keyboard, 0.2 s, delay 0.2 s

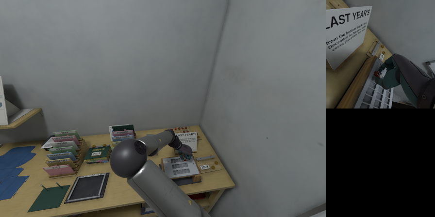R 149 681 441, 3 99 -17, 99 -1 13, 8, tips 15 31 124, 16 63 125, 6 44 64, -10 41 57, -22 41 52. Base. Camera 785, 0 54 84, 100 0 0

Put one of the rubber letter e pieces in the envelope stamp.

> d2 r25 w6 z2 ring 0 0 2
